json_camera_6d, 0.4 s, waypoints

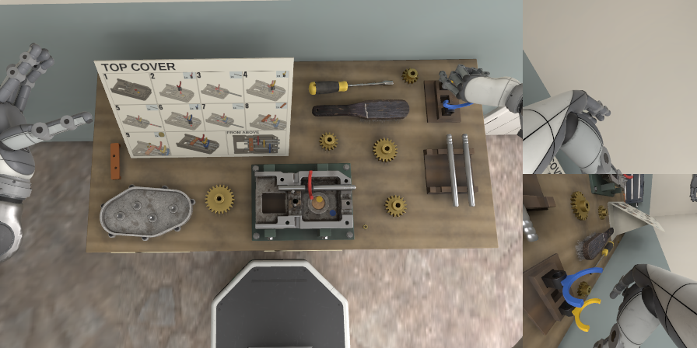R 493 -244 992, -1 -64 77, -100 1 0, 48, tips 11 7 134, 16 95 135, 7 47 80, -11 44 71. L -291 -126 576, 79 -61 2, 60 78 -18, 104, tips 9 10 133, 25 -112 135, 7 -113 135, -11 -113 131. Base. Camera 1051, -1 -18 -98
{"right": {"position": [0.493, -0.244, 0.992], "rotation": [0.011, 0.770, 0.638, -1.000, 0.011, 0.003], "gripper": 0.048, "thumb": [0.011, 0.007, 0.134], "index": [0.016, 0.095, 0.135], "middle": [0.007, 0.047, 0.080], "ring": [-0.011, 0.044, 0.071]}, "left": {"position": [-0.291, -0.126, 0.576], "rotation": [-0.094, -0.149, -0.984, 0.604, 0.777, -0.175], "gripper": 0.104, "thumb": [0.009, 0.010, 0.133], "index": [0.025, -0.112, 0.135], "middle": [0.007, -0.113, 0.135], "ring": [-0.011, -0.113, 0.131]}, "base": [0.000, 0.000, 0.000]}

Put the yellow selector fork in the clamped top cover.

{"right": {"position": [0.492, -0.242, 1.025], "rotation": [0.007, 0.771, 0.636, -1.000, 0.006, 0.004], "gripper": 0.048, "thumb": [0.011, 0.007, 0.134], "index": [0.016, 0.095, 0.135], "middle": [0.007, 0.047, 0.080], "ring": [-0.011, 0.044, 0.070]}, "left": {"position": [-0.291, -0.126, 0.576], "rotation": [-0.094, -0.148, -0.985, 0.604, 0.778, -0.174], "gripper": 0.104, "thumb": [0.009, 0.010, 0.133], "index": [0.025, -0.112, 0.135], "middle": [0.007, -0.113, 0.135], "ring": [-0.011, -0.113, 0.131]}, "base": [0.000, 0.000, 0.001]}
